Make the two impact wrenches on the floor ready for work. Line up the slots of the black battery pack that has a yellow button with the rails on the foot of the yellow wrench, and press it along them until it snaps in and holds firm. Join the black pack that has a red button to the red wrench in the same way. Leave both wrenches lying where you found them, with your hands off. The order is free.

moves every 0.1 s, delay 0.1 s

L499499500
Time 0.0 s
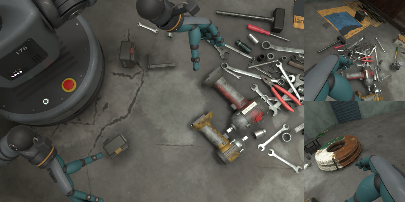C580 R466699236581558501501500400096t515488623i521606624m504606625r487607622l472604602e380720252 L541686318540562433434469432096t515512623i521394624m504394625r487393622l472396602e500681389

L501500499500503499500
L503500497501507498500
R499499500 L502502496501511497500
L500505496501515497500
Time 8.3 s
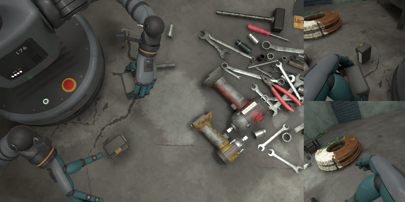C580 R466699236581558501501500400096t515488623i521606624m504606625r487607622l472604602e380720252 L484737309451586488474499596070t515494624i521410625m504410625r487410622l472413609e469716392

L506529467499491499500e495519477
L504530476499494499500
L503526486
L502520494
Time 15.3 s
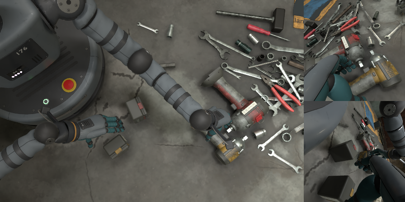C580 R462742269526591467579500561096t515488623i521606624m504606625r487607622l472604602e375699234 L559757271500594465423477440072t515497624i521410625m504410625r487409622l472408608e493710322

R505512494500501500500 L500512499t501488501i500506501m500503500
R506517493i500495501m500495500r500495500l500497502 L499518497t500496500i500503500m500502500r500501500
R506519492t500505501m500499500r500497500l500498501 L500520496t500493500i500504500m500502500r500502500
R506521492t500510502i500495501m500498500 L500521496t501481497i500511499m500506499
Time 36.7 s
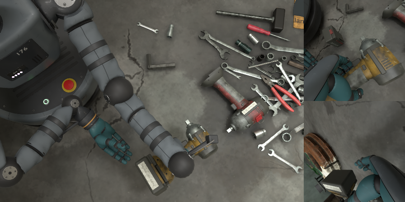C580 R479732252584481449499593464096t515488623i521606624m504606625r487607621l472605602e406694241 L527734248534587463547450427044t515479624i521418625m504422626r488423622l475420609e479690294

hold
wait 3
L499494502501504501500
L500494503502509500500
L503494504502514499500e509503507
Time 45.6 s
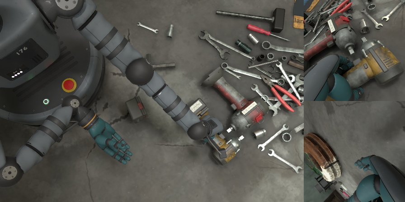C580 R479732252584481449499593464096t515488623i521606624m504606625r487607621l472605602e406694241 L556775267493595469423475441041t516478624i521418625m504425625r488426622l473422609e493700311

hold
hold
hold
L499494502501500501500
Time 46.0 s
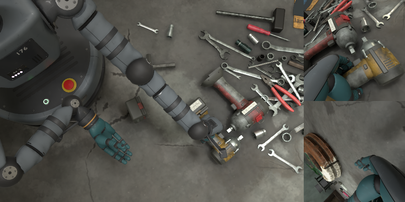C580 R479732252584481449499593464096t515488623i521606624m504606625r487607621l472605602e406694241 L555775267491595469424474440041t515478624i521418625m504425625r488426622l473422609e493700311

hold
hold
hold
L500498499499500498500t499468489i500519497m500508498l501504500
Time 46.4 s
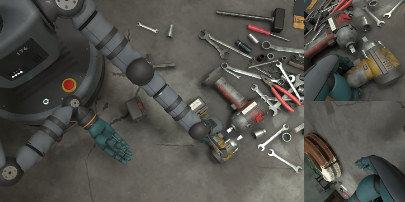C580 R479732252584481449499593464096t515488623i521606624m504606625r487607621l472605602e406694241 L555775268490595470425473440041t514478624i521419625m504425625r488426622l473421609e493700311

Lt499485496i500509499m500504499r500502500l501502500
L500498500500501499500t501500500i501500500m500499500r500499500l500499500
Lt501501500i500499500m500498500
Lt501501500i500498500m500498500r500497500l500498500
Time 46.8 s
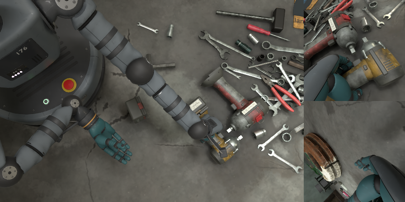C580 R479732252584481449499593464096t515488623i521606624m504606625r487607621l472605602e406694241 L555775268491595469424473440043t513480624i521418625m504425626r488426622l473421609e493700311

Lt501501500i500498500m500498500r500497500l500497500
Lt501502500i501497500m501496500r500496500l500496500
Lt501512500i501491500m501491499r500491500l501495501
Li501490500m500490499l501497501
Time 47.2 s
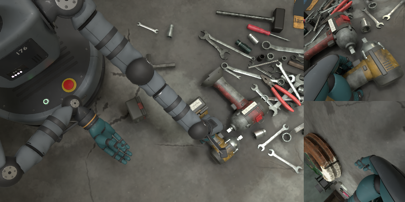C580 R479732252584481449499593464096t515488623i521606624m504606625r487607621l472605602e406694241 L555775267491595469424474440049t514482624i520415625m504421626r488422622l473417609e493700311

Lt501507501i502490500m500496500l500498500
Li502493500m500499500l499498500
R500499501501500500500 L498497501500501498500t500504500i502491499m500497500r500494500l499495499
R500499501502500500500 L499490501499501497500t500504500l500497499
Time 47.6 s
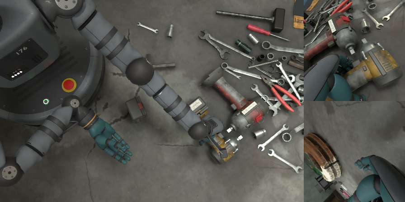C580 R479732252584481449499593464096t515488623i521606624m504606625r487607621l472605602e406694241 L555774267492595469424474441069t515492624i521404625m504414625r488414622l473413609e493700311

R500499500503500501500 L500485501l500497499
R499498501504500501500 L501481501500500499500i499503501
R499497503508500502500 L502469503i499506501
R498496505512501504500 L503456507i499508501
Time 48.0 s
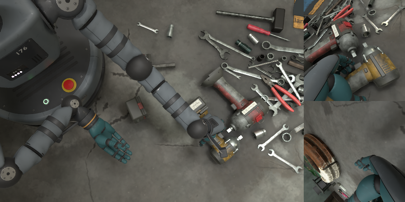C580 R479732253584484448498595468096t515488623i521606624m504606625r487607621l472605602e405694241 L556768267494595468423476441078t515496624i522398624m504410625r488409622l472408608e492706316

R498496507515501505500 L504455512i500506500
R498497508516500506500 L505461514i500505500
R497497510516500506500 L505469515i500504500
R497497511517500505500 L506475516499500500500
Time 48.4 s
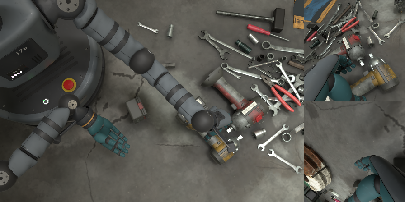C580 R478731256584502446491599489096t515488623i521606624m504606625r487607621l472605602e403692239 L558751272495595468423476441073t515497624i521407625m504410625r488409622l472408608e495707322

R497498510517501505500 L506480518499499499500
R497498511516501506500 L507484518499499498500
R497498511516500506500 L507487518498500498500
R497499511517500505500 L507490518498500498500
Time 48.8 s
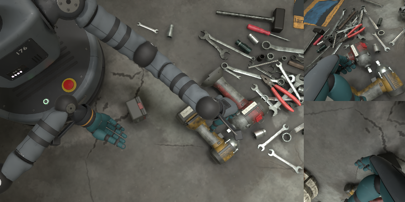C580 R477731261582523448482597515096t515488623i521606624m504606625r487607621l472605602e401690237 L561741279497594467423476441072t515497624i521409625m504410625r488409622l472408608e497708327

R497499511517500505500 L507492519498499498500
R497500511517500506500 L507495519498499498500
R497500511517501506500 L507497519498499498500
R498500512516501505500 L507498519498499498500
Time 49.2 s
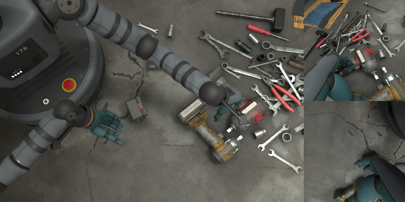C580 R475732266579542457474588539096t515488623i521606624m504606625r487607621l472605602e399690236 L564738287500593464423477441072t515497624i521409625m504410625r488409622l472408608e498709334

R498501512516500505500 L507500519498500498500
R497502511517500505500 L507502519498500498500e501503518
R497502510517500506500 L507504518497499498500
R498502511516500506500 L508504518497499497500
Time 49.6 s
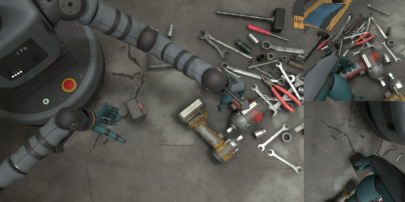C580 R474733272575558469468573560096t515488623i521606624m504606625r487607621l472605602e397691235 L568739295502592461422477441072t515497624i521409625m504410625r488409622l472408608e499711341

R499503511516500505500 L507506519498499497500
R498503511517501505500 L507507518498499498500
R498504510517501506500 L507509517497499498500
R499505510516500506500 L506510518497499497500
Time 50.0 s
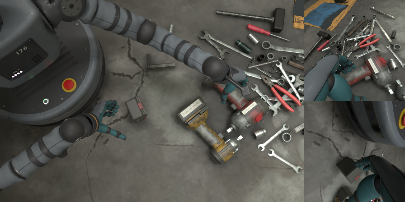C580 R473735277569570486463552577096t515488623i521606624m504606625r487607621l472605602e396694236 L571741303506590457422477441072t515497624i521409625m504410625r488409622l472408608e498713348

R500506510517500505500 L506512517498499497500
R500507510517500505500 L506513515498499497500
R501509509516500505500 L506515514497499497500
R501510508516500505500 L505516512497499497500
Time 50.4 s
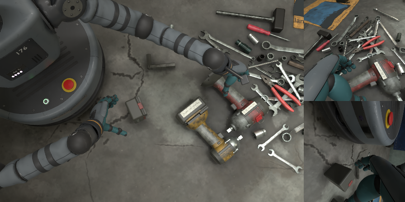C580 R473738282563577505460527587096t515488623i521606624m504606625r487607621l472605602e395699238 L575747310510588454422478441072t515497624i521409625m504410625r488409622l472408608e495716354

R501511506514501505500 L503515508498499498500
R502511504511501504500 L502513505
R502508503508500502500 L501510503499499499500
R501506502505500501500 L501507501
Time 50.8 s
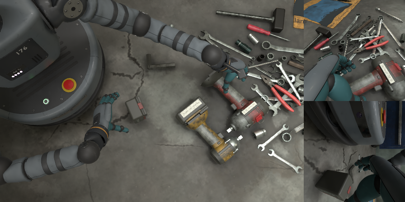C580 R474743285558579521459505591096t515488623i521606624m504606625r487607621l472605602e396704242 L577754314513586451422478441072t515497624i521409625m504410625r488409622l472408608e493718356

R501503501502500501500 L500503500499500499500
R500501500
hold
hold
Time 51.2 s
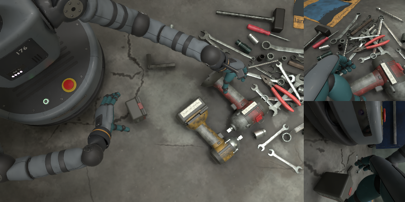C580 R474744286556579525459500591096t515488623i521606624m504606625r487607621l472605602e396705243 L577756314514585450422478441072t515497624i521409625m504410625r488409622l472408608e492718356

hold
hold
hold
hold
hold
R499500500
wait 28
R504505502t500506501i500493501m500497500r500497500l500498501 L500506498t500498500i500504500m500503500r500502500l500504501
R508511504m500495500r500494500l500496502 L501513496t500496500i500505500m500505500r500504500
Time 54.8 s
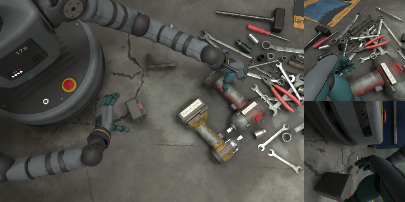C580 R474745286556579525459500591096t515488623i521605624m504606625r487607621l472605602e396705243 L577756314514585450422478441072t515497624i521409625m504410625r488409622l472408608e492718356

R510515506t500506501m500494500 L501518494t500496500
R512517506t500503502i500498501m500499501r500497500l500497502 L501520493t500491500i500505500r500503500
R513518506t500510503i500495502m500498501 L501522494t500499500i500501500
R512517506t500499500i500500501m500499500r500499500l500501500 L501521494
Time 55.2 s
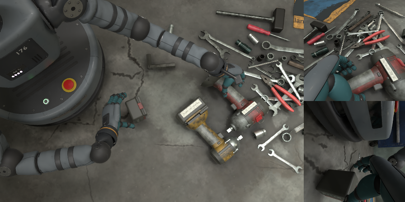C580 R479752288556579525459500591090t515495625i521598625m504602626r487601621l472600604e401707247 L578765311514585450422478441059t515490625i521416625m504415625r488413622l472412609e491719353

R510515505t500504501i500497501m500496500l500499500 L501517495t500502500
R508512504t500513502i500493501m500495500 L501514496t500501500
R506508503t501524502i499487501m500493500 L501510497
R504505502t500515501m500496500r500494500l500498501 L500506498
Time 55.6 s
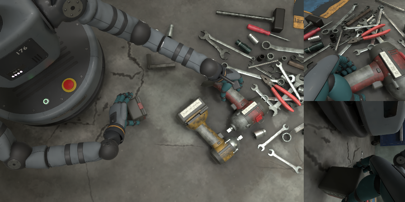C580 R484758290556579525459500591077t515503627i521595627m504597626r487600621l473596606e406709252 L578772309514585450422478441062t515492625i521415625m504415625r488414622l472412609e491719349

R502504502t501507500i500491500r500493500l500498501 L500503499
Rt502500500i501494500m499500500r500494500
R500504501500501500500t502496500i501497500m500501500
R500503500t501501501i500494501 Lt500498500i500503500m500503500r499502500l500503500
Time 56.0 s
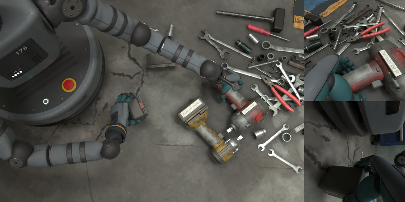C580 R484759291556579525459500591075t515504627i521593626m504595626r487594621l473594607e407709253 L578774309514585450422478441062t515492625i521415625m504415625r488414622l472412609e492719348

Rt501517501i500488501m500497500r500497501 Lt500492500i500509500m500508500r499508500l500509500
Rt501536499i499481501m500492500r500496501 Lt500489500i500512500m500512500r500512500l500512500
Rt501537498i500479500m500492500 Lt500489500i500512500m500512500r500512500l500512500
Rt500532496i500476499m500490499r501495500l500499501 Lt500502500i500499500m500512500r500512500l500512500
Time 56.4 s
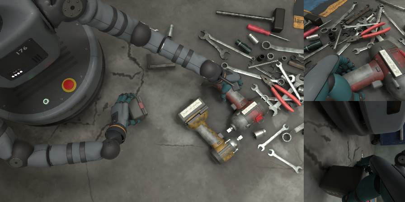C580 R484759291556579525460500592071t516508627i521594626m504594626r487594622l473594607e407709253 L578774309514585450422478441050t515487625i521421626m504424625r487423622l472423609e492719348

Ri500475499 Lt501494499i500504499m500500499r500503500l500502500
Rr501494500 Lt502477496i499512498m500501499
Rr500494500 L499498500t503462490i499520496m500504497
Lt503460488i499522495m500508497
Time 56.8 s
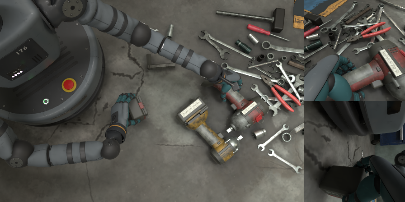C580 R484759291556579525460499592070t516507626i521592626m504593625r488593621l473593608e407710253 L578774309514585450422478441047t515485624i521421625m504427625r487429622l472427609e492719348

Lt503460488i499526495m500511497r500501500
Lt503463488i500528494m500512497r500503500l500503500
hold
Lm501511497
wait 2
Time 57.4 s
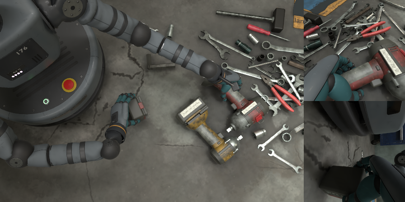C580 R484759291556579525460499592070t516507626i521592626m504593625r487593621l473593608e406710253 L578774309513585450422478441042t515482624i521420626m504429625r488431622l472428609e492719348

hold
Rt499532497m501492500
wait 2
R500490499 L501483501
R500479498 L501468501
R501465496502501499500e498487487 L502452500500499498500e504495510
R500457491504504498500 L502440496t504462487i500527494l500502500
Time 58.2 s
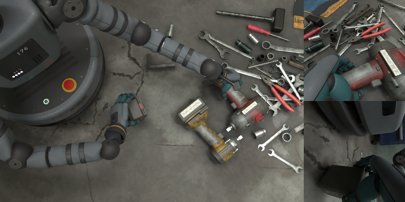C580 R484756290556579525460500592070t516507627i522592626m505593626r487593621l473593608e406708251 L577771310512587452423477441043t514482624i520419626m503428626r488431622l473429609e492719349

R498456485508507497500t497532497 L498436494496500497500
R497462482512510497500 L491446490495499498500
R498469481514512497500 L486459485493497499500
R498475482514512497500 L482470480491495500500
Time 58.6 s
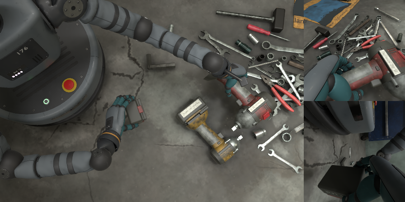C580 R484738284561574528469490595070t516507626i522592626m505593626r487593621l473593608e401705245 L575749307513587452424478439043t514482624i519419626m503428626r488431622l473430609e494717351

R498480482514512496500 L480476478490493501500
R499482483514511496500 L479479477489493501500
R499485483514511497500 L477482476488493501500
R499486483514512497500 L476485475488492501500
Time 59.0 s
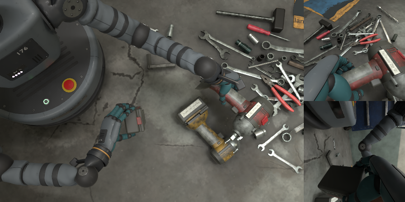C580 R484729276569565531486471595071t516507626i522592626m505593626r488593621l473593608e392708244 L566741298514582445431468435043t515481624i519419626m503428626r487431622l473430609e492719346

R500488484513512496500 L475488474488492501500e486509486
R501489485513512496500 L475490474488492502500e485509486
R502492486514512497500 L475491474488491502500t502464488i502530494l499500500e483509485
R503493487514512497500 L474492474488491501500e481509484
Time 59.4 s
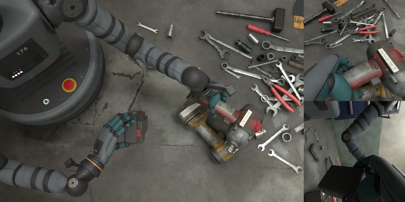C580 R484724269578555530501452588071t515506626i522591626m505592626r488593621l473593608e386712245 L556738287516575435443454432042t516480624i518417626m503428626r488431622l473430609e487722338

R504494489513512496500 L475493475487491501500t500466488m502512495e479509485
R505495490513511496500 L476494476487491502500e483508490
R507498493512510497500 L480495480489492501500e489506498
R508499496509508498500 L485495485491493500500e494504503
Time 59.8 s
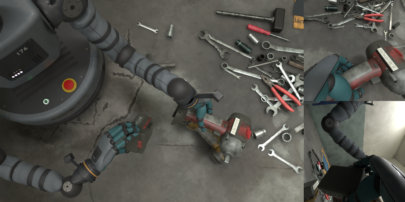C580 R486722264585546526513435575071t515506626i522591626m505592626r488593621l473593608e382717249 L545737275522565427457439433042t517479624i518416626m503427626r487431622l473430609e479725331

R508500500506505498500 L491495492493495500500e496503505
R508500501503503498500 L495494496494497499500t498467488i503532493m501514495e497503505
R505500502 Le498503505
L500494500
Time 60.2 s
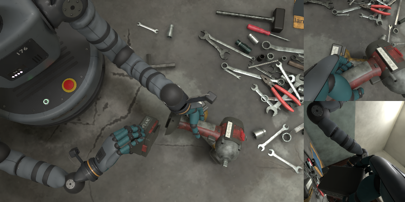C580 R490723263588542522518428567071t515506626i522591626m505592626r488593621l473593608e384720253 L540738271525559423466431436042t517478624i518416626m503427626r488431622l473430609e478725332

hold
Lt496468488i502533493
hold
R499498500501500499500
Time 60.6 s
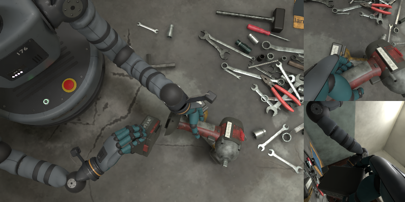C580 R491723263588542522518428567071t515506626i522591626m505592626r488593621l473593608e384720253 L540738270525559423466431436042t516478624i518416626m502427626r488431622l472430609e478725332

R501495501502500500500
R505490502504501502500t500533497m499493500r501495500
R507487503506502504500
R507488503507502504500e503494494 Lt495468488i503533493
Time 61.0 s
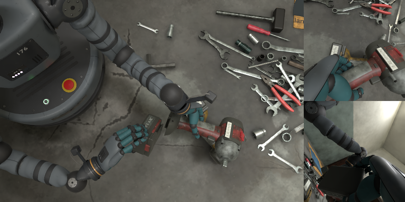C580 R493721263587543523520426564071t515506626i522591626m505592626r488593621l473593608e385720253 L540738270525559423466431436042t516478624i518416626m502427626r488431622l472430609e478725332

R505490502505502503500e502495495
hold
hold
hold
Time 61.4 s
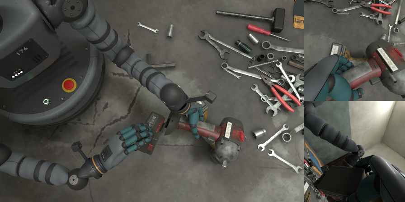C580 R494718264586546524525423559071t515506626i522591626m504592626r488593621l473593608e386718251 L540738270525559423466431436042t515478624i519416626m502427625r488431622l472430609e478725332

R502501501498499499500
R505504502497499499500
R506504504
R506503505 Lt495468488l500501500
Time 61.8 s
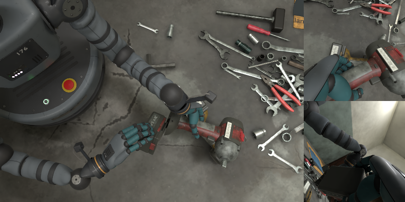C580 R496720265586546523524425561071t515506626i522591626m504592626r488593621l473593608e387718251 L540738270525559423466431436042t515478624i519416626m502427625r488431622l472430609e478725332

R505503507
R503502506
R502498505501500498500
R501496503503500497500
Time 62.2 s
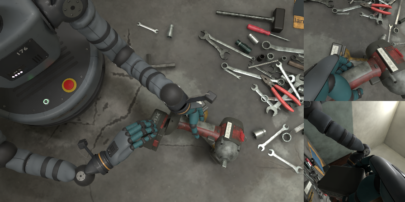C580 R498722267585546523524425561071t515506626i522591626m504592626r488592621l473593608e390719253 L540738270525559423466431436042t515478624i519416626m502427625r488431622l472430609e478725332

R499500501508501496500
R498506499512501495500 Lt494468488
R499508499512500495500
R500507500509499496500
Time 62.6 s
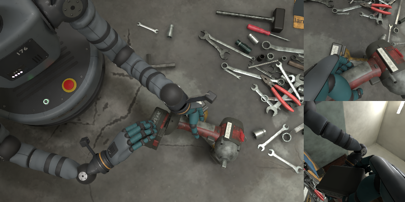C580 R498723267588538528520416551071t515506626i522591626m504592626r488592621l473593608e391722258 L540738270525559423466431436042t514478624i519416626m502427625r488431622l472430609e478725332

R501505503505498498500
R503503505502498500500
R502500503501498500500
hold
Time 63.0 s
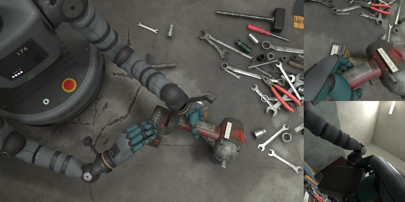C580 R499726269588535533518413546071t515506626i522591626m504592626r488592621l473593608e394723261 L540738270525559423466431436042t513478624i519416626m502427625r487431622l472430609e478725332

hold
Rt501533497r500495500
R500499501
R502501504501499500500
R504503507501497501500
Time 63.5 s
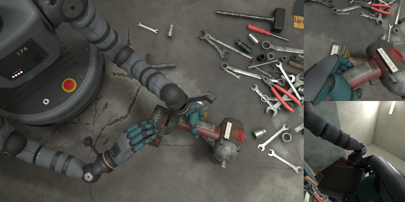C580 R500727269587535534518413545071t516506626i522591626m504592626r488592621l473593608e395722261 L540738270525559423466431436042t513478624i519416626m502427625r488431622l472430609e478725332

R505504510
R505505511 Lt505466487i501530494m502512496
R504505512
R504505511
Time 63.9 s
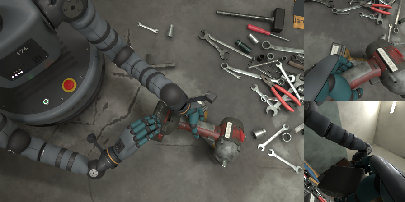C580 R502729273586536536518413545071t516506626i521591626m504592626r488592621l473593608e398722263 L540738270525559423466431436042t515478624i518415625m502427625r488431622l472430609e478725332

R503505510
R502503508t499533497m500494499
R501502506
R501501505 L499492500499499497500
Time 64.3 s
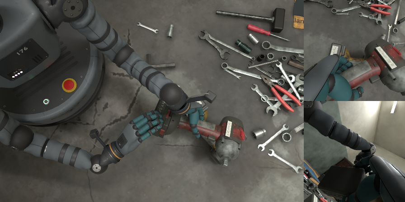C580 R503731277586536536518413545071t515506626i521591626m504592626r488592621l473593608e399723265 L540738271525558423465431437041t517476623i517414625m502426626r487431622l472430609e478726332

L499492499
hold
R499498499
R498496496
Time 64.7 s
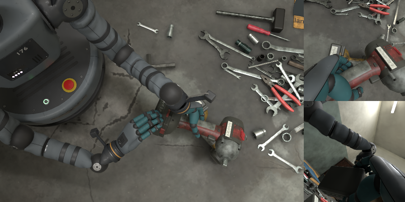C580 R504732277586536536518413545071t515506626i521591626m504592626r488592621l473593608e399723266 L540738271525558422464431437041t516476623i517414625m502426626r487431622l472429609e478726333

R497494494
R497494493e498497492 L500493500499498498500
R497495495e499497494
Re500499498
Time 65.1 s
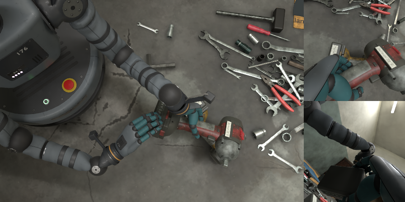C580 R503730275586537536518413546071t515506626i522591626m504592626r488592621l473593608e399722264 L540738270526558423465431437041t517476623i517414625m502426626r487431622l472430609e478726332

hold
hold
R499500502
R501503506t501525499i499483501m500496500r500496500
R501502505500500500500t500508501i500494501m500498500r500499500
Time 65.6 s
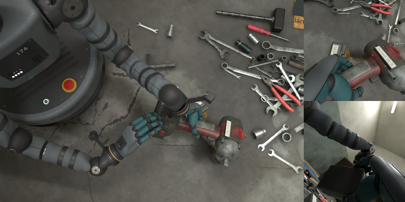C580 R503731275586536536518413546071t515506626i521591626m504592626r488592621l473593608e399722264 L540738270526558423466431436041t517476623i517414625m502426626r487431622l472430609e478726332

Rt500499500i500501500m500501500r500501500
Rt500499500m500501500r500501500l500502500
R499500501t500500501i500502500m500502500r500502500l500502499
Rt500500501i500503500m500503500r500503500l500503499
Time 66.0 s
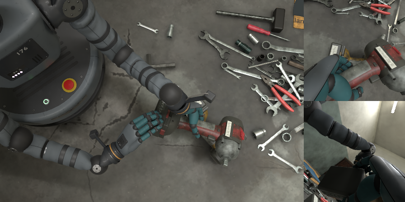C580 R503731277586537536518413546075t514502626i521592626m504593626r488593621l472594608e399722264 L540738270525558422465431437041t517476623i517414625m502426626r487431622l472430609e478726332

Rt501496500i500507500m500507500r500507500l500506497
Rt502492498i500508499m500508499r500508500l499509496
Rt502490497r500507500l499507496
Rt501490497m500503500r500503500
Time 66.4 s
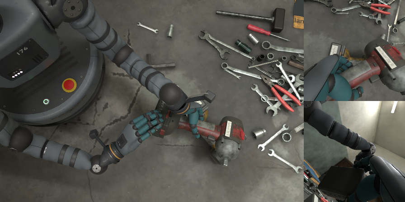C580 R503731277586537536518413546088t515496625i522599626m504599626r488600621l473597606e399722264 L540738270525558422465431437041t517476623i517414625m502426626r487431622l472430609e478726333

R498499499t500494498i500502499m500502500r500502500l500503498
R492496497t500498500i500504499m500504500r500504500l500505497 L500491501
R485493494l499505497
R478490490
